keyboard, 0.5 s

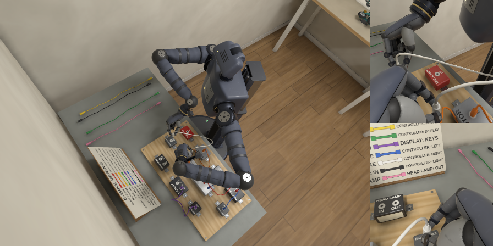R 96 1318 570, 9 81 -59, -100 5 -9, 0, tips 14 37 124, 16 58 125, 7 44 67, -10 40 60, -21 38 55. L 192 1283 452, 53 82 21, 39 -2 -92, 0, tips 14 -36 124, 17 -57 126, 6 -45 62, -10 -43 56, -20 -38 54. Base. Camera 1448, 11 89 44, 99 -12 0

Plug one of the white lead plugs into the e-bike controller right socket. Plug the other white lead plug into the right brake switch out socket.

R> a4 f33 s4 i1 j1 L> a18 f57 s1
